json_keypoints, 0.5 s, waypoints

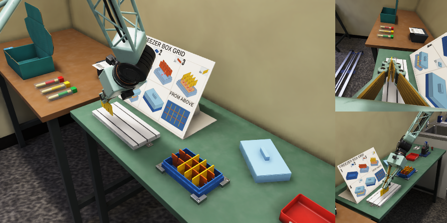R 748 660 118, 4 73 -68, 100 -5 0, 2. Base. Camera 295 -253 688, 54 65 -54, 77 -64 0
{"arm": {"points": [743.0, 571.5, 199.4, 737.1, 660.2, 118.1, 758.7, 659.1, 118.2]}, "base": [0.0, 0.0, 0.000]}

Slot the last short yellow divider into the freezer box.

{"arm": {"points": [714.8, 448.1, 221.2, 758.1, 525.7, 139.9, 774.4, 514.1, 139.9]}, "base": [0.0, -0.1, 0.000]}
